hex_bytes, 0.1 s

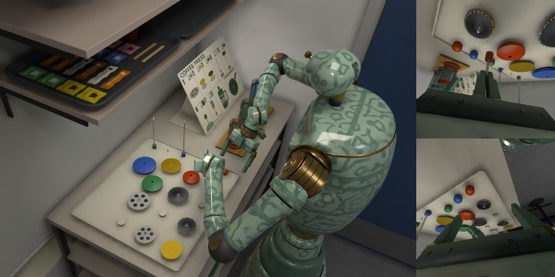R 170 1053 1058, -36 87 -34, 69 1 -72, 110. L 61 1064 1040, -7 71 71, -100 -1 -9, 5. Base. Camera 1165, 4 66 75, 100 -6 0

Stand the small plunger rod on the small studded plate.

8008008008008008000008507AB7B9800800800FF8800800800
